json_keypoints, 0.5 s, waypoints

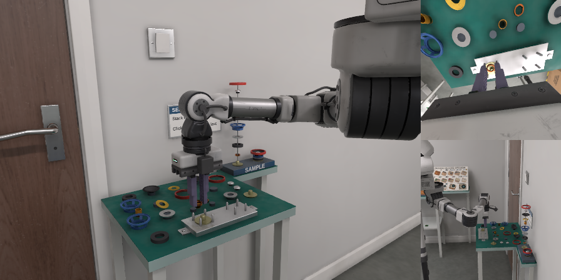R 604 7 59, 0 0 -100, -22 -98 0, 18. Base. Camera 121 467 354, 67 -70 -22, -73 -69 -2
{"arm": {"points": [603.8, 7.2, 179.5, 608.4, 25.4, 59.5, 600.1, -11.2, 59.5]}, "base": [0.0, 0.0, 0.000]}

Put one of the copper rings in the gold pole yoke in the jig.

{"arm": {"points": [584.6, 13.4, 167.0, 588.6, 30.3, 47.0, 580.9, -3.9, 47.0]}, "base": [-0.1, -0.1, 0.000]}
